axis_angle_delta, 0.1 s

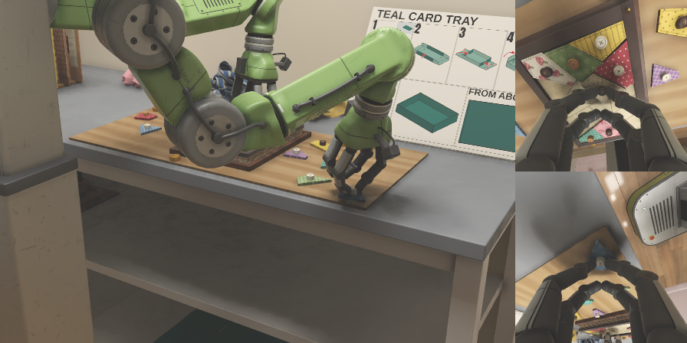R 398 -301 33, 17 29 -94, -86 50 0, 10, tips 18 -14 146, 18 13 146, -18 7 145, -18 -7 145. L 524 -11 59, -13 4 -99, -32 -95 0, 11, tips 18 14 146, 18 -12 146, -18 -7 146, -18 7 146. Base. Camera -603 -762 476, 78 51 -37, 55 -84 0

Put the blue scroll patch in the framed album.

right position: 0.0 0.0 -0.1; rotation: 0.80 0.59 0.09 0.1; gripper: 0.0; thumb: 0.0 0.3 -0.1; index: 0.0 -0.4 -0.1; middle: 0.0 -0.1 -0.1; ring: 0.0 0.1 -0.1
left position: 0.2 0.1 -0.2; rotation: -0.10 -0.87 0.49 0.1; gripper: 0.0; thumb: 0.0 -0.2 -0.1; index: 0.2 0.4 -0.2; middle: 0.0 0.2 -0.1; ring: 0.0 -0.2 -0.1
base: 0.0 0.0 0.0
